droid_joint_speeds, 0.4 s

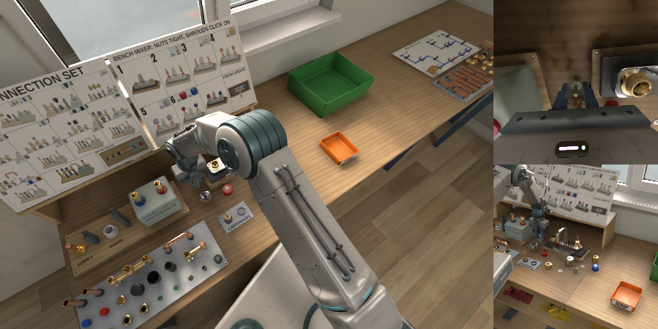R joints -73 62 14 77 -17 43 18, 147 606 41, -1 0 -100, 96 -27 -1, 26. Torso joints 588. Base. Head 41 58. Camera -25 196 797, 40 35 -85, 66 -75 0

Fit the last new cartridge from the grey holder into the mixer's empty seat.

[0.01, -0.04, 0.01, 0.02, 0.01, 0.02, 0.00, 0.76, 0.000, 0.000, 0.000, 0.000, 0.00, 0.00]
